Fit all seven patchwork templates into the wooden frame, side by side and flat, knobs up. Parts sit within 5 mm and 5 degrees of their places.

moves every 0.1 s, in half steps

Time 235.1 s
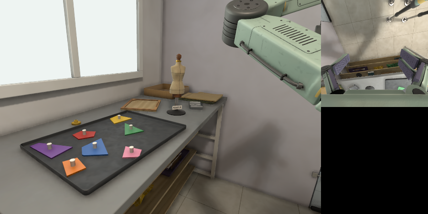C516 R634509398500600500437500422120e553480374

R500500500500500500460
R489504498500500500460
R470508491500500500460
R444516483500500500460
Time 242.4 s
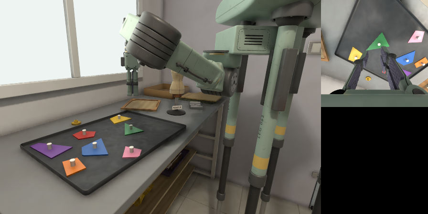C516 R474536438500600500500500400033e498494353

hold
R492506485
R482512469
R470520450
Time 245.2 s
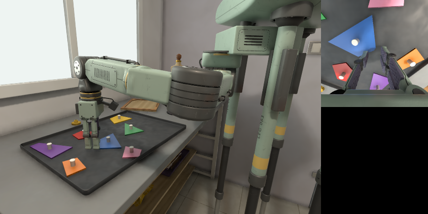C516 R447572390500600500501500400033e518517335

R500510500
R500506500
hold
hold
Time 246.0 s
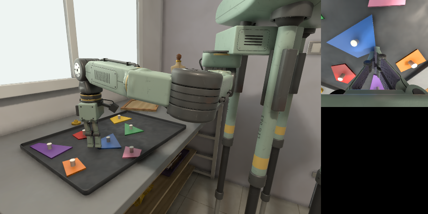C516 R447573390500600500501500400000e518518335

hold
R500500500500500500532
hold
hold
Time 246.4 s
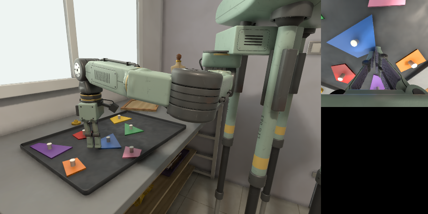C516 R447573390500600500501500400003e518518335

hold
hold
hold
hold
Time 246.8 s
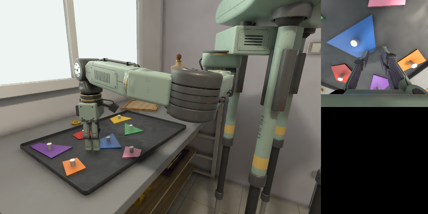C516 R447573390500600500501500400032e518518335

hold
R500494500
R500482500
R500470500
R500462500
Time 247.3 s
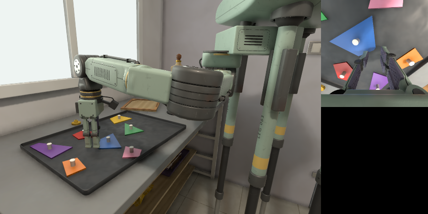C516 R447570390500600500501500400032e518516335

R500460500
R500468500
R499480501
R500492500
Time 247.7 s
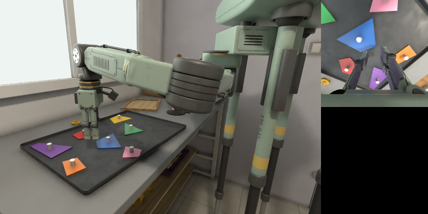C516 R447563390500600500501500400032e517513335

hold
hold
hold
R507500510e499494501
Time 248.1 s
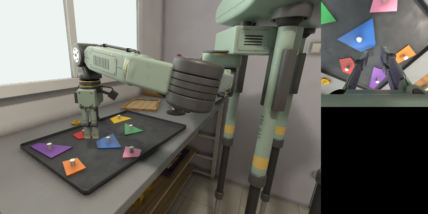C516 R447563391500600500501500400032e518513335

R515500522e499492501
R524500533e499492501
R527504539
R528514540
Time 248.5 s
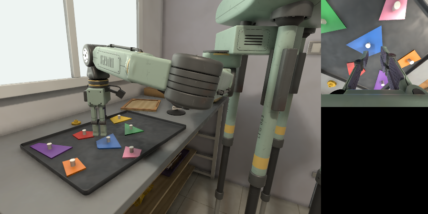C516 R451563397500600500501500400032e517512336

R525526537
R516536524
R507540510
R501532501
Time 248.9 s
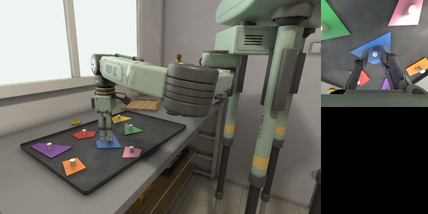C516 R455571402500600500501500400032e516516336

R500522500500500500468
R499512499
hold
hold
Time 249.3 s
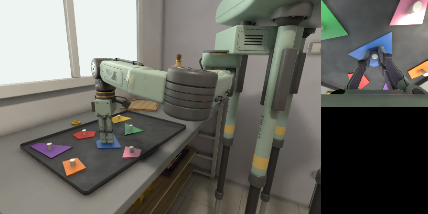C516 R455573402500600500501500400015e516517336

R500500500
hold
hold
hold
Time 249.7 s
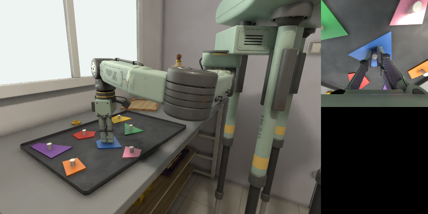C516 R455573402500600500501500400012e516517336

hold
R501480501
R502458507501502499500e497474503
R502444532501506499500e479466513
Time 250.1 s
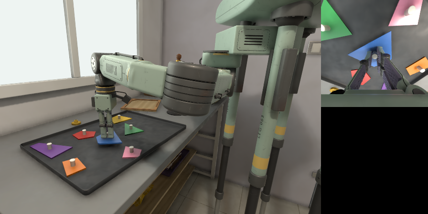C516 R455569403500600500500500400012e516515336

R503442561500512500500e458464527
R505454588500518500500e440468540
R507472603500522500500
R507484609500522500500
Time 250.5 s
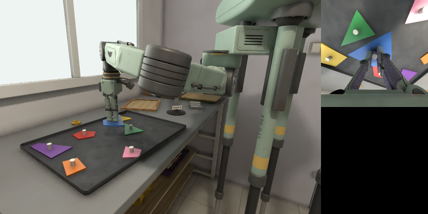C516 R456559420500600500488500401012e504508344

R509490610500522500500
R509492610503522500500e430488569
R508494612503524500500e434486573
R507496609501522501500e436490583
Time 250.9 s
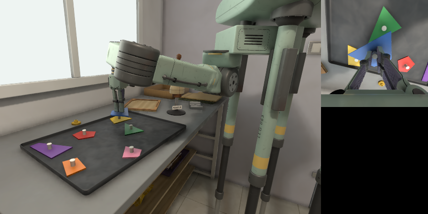C516 R458557447500600500469500405012e488506359

R507498609500522500500e439492588
R507498609500524500500e445494591
R507498609501524501500e452496592
R509498610501522501500e458498597
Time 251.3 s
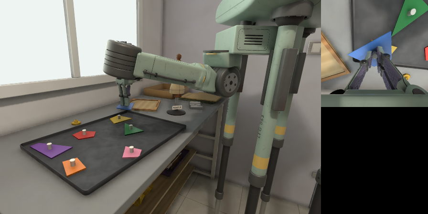C516 R460557468500600499455499411012e475504380

R507498609503522500500e465498599
R508500612503524500500e469502606
R508500612501524501500e476502607
R507500609501522501500e485500604
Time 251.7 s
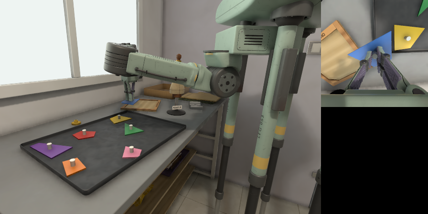C516 R462557495500600499438500421012e468504403

R507500609501522501500e492500605
R507500609501522501500e499500603
R507500609501522501500
R507502609501522501500
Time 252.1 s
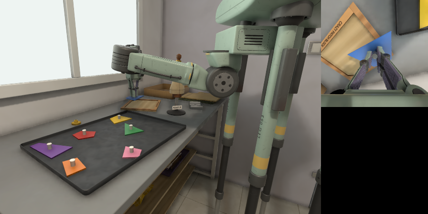C516 R464557520500600499426500433012e468504427

R506504607501522501500e520506604
R506504610501524501500e529504607
R506502610501524501500e537508606
R507508603501522501500e543510603
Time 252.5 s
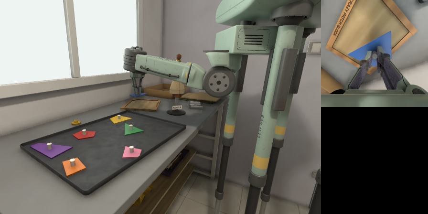C516 R465558543501600499415500447012e474506452

R504514592501522501500e547512591
R500520564503518503500
R498526537501514501500
R496518516
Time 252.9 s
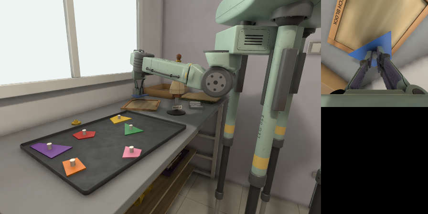C516 R466562556500600499409500458012e482509467

R499506504
hold
hold
hold
hold
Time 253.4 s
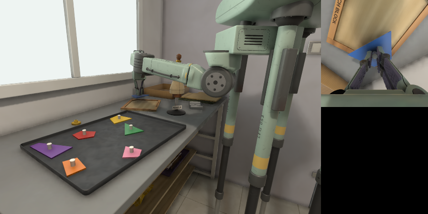C516 R466563556500600500409500458012e482510467

R500510497500502500500
R501520499500504500500
R500524500500506500500
R500522500
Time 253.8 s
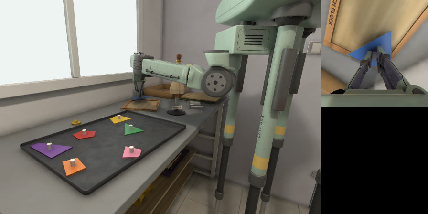C516 R466566556500600500408500460012e481511467

R500524500
R500522500
R500518500
R500514500
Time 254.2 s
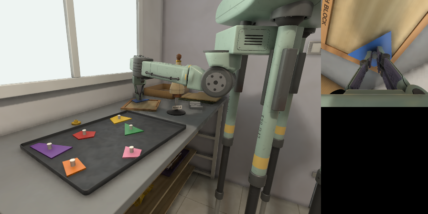C516 R466571556500600500408500461012e481514467

R499510501
R499506504
R499504504
hold
